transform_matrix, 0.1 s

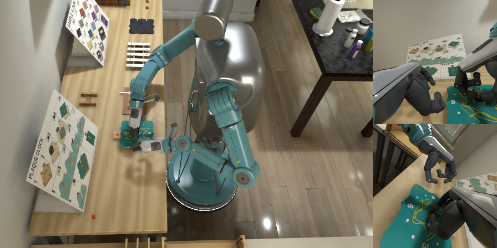R 394 128 33, 0 1 -100, 26 97 1, 3, tips 18 33 107, 18 57 108, 7 45 62. L 387 222 61, 58 -40 -71, -80 -44 -41, 12, tips 18 -28 107, 18 -66 108, 6 -43 74. Base. Camera 313 1066 1333, -9 -60 -79, -100 4 8
right matrix: -0.967 0.256 0.000 0.394 0.256 0.967 0.010 0.128 0.003 0.010 -1.000 0.033; gripper: 0.003; thumb: 0.018 0.033 0.107; index: 0.018 0.057 0.108; middle: 0.007 0.045 0.062
left matrix: 0.148 -0.800 0.581 0.387 -0.806 -0.438 -0.398 0.222 0.573 -0.409 -0.710 0.061; gripper: 0.012; thumb: 0.018 -0.028 0.107; index: 0.018 -0.066 0.108; middle: 0.006 -0.043 0.074
base: 0.000 0.000 0.000

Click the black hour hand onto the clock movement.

right matrix: -0.966 0.258 -0.003 0.395 0.258 0.966 0.003 0.128 0.004 0.002 -1.000 0.027; gripper: 0.000; thumb: 0.018 0.040 0.103; index: 0.020 0.050 0.104
left matrix: 0.149 -0.801 0.580 0.388 -0.806 -0.438 -0.398 0.223 0.573 -0.408 -0.710 0.061; thumb: 0.018 -0.029 0.107; index: 0.018 -0.065 0.108; middle: 0.007 -0.043 0.075
